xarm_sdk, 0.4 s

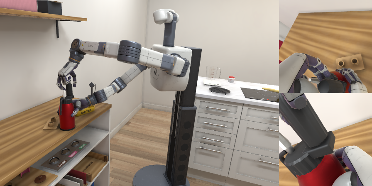R 671 154 88, 51 77 -39, 83 -55 1, 70, tips 15 5 124, 21 89 125, 4 91 125, -12 92 122, -27 89 109. L 652 116 229, -19 -7 -98, -92 -33 21, 42, tips 15 -18 124, 23 -75 125, 6 -75 125, -10 -40 66, -21 -39 59. Base. Camera 567 1256 546, -25 -92 -29, -97 25 6
right.set_servo_cartesian([670.8, 153.8, 88.3, 178.9, -67.2, 57.4])
right.set_gripper_position(619)
right.move_thumb(15.1, 5.1, 124.4)
right.move_index(21.0, 89.1, 125.4)
right.move_middle(4.3, 90.9, 125.3)
right.move_ring(-12.1, 91.8, 121.5)
right.move_little(-26.8, 88.9, 109.3)
left.set_servo_cartesian([652.0, 116.1, 229.0, 168.1, -0.2, -70.3])
left.set_gripper_position(373)
left.move_thumb(14.7, -18.2, 124.2)
left.move_index(23.4, -75.3, 125.1)
left.move_middle(5.9, -75.4, 124.9)
left.move_ring(-9.7, -40.3, 66.0)
left.move_little(-21.1, -39.0, 59.4)
base.move(0.0, 0.0, 0.0)

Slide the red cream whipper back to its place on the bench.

right.set_servo_cartesian([671.1, 153.7, 88.5, 179.5, -67.3, 56.9])
right.set_gripper_position(486)
right.move_thumb(17.0, 48.2, 116.4)
right.move_index(20.0, 67.9, 124.3)
right.move_middle(4.8, 77.2, 124.3)
right.move_ring(-12.4, 84.0, 121.7)
right.move_little(-27.4, 89.3, 109.1)
left.set_servo_cartesian([652.1, 116.3, 229.1, 168.3, -0.1, -30.2])
left.set_gripper_position(200)
left.move_thumb(14.7, -30.2, 124.2)
left.move_index(23.4, -64.3, 125.1)
left.move_middle(5.9, -64.4, 124.9)
left.move_ring(-9.8, -40.5, 66.2)
left.move_little(-21.5, -38.9, 59.0)
base.move(0.2, 0.0, 0.0)
